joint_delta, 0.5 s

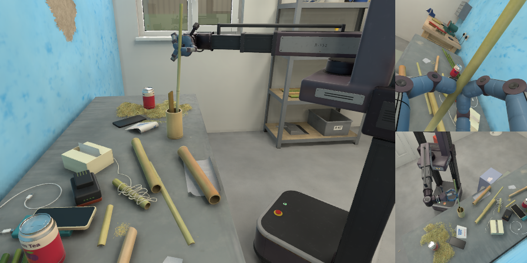R joints -25 112 112 88 -95 -4, 531 488 1170, -50 87 -3, 86 50 7, 7, tips 0 -15 131, 6 7 131, -6 7 131. Torso joints 698. Camera -164 1210 1295, 58 -70 -42, -77 -64 0

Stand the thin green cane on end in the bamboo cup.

R500500500502500500493t500508495i492492492m508492492 T442
